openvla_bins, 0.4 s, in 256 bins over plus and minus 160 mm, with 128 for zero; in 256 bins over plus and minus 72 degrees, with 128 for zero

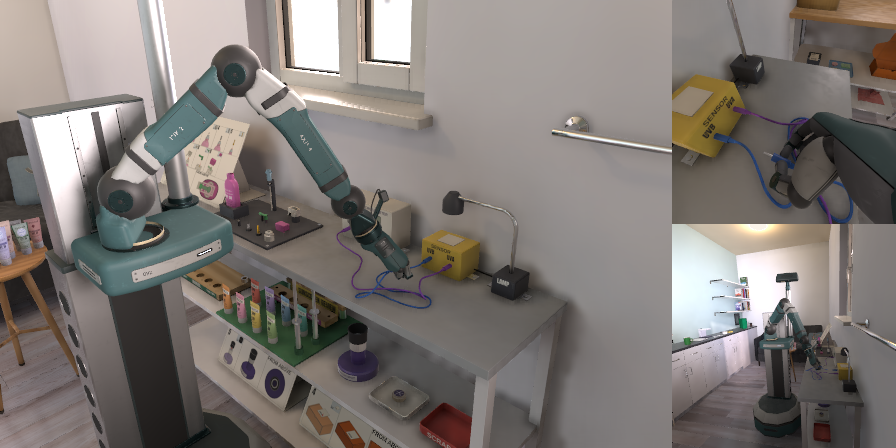R 149 112 1302, 20 48 86, 60 63 -49, 0, tips 18 35 106, 19 55 108, 7 45 63. Base. Camera 674, -3 -92 -40

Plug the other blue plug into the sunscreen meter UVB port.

76 108 178 133 123 135 0 128 128 128 128 128 128 128 128 128 128 128 128
